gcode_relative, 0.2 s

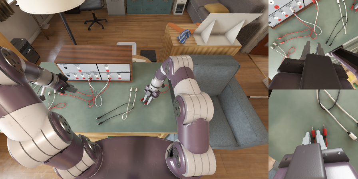R 451 -91 19, -30 30 -90, 72 69 -1, 24. L 414 339 235, 29 -24 -92, -65 -76 -1, 23. Base. Head 0 55. Camera 40 1 783, 56 0 -83, 0 -100 0

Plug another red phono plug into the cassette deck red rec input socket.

T1 G91 G1 X-0.2 Y0.3 Z-3.3
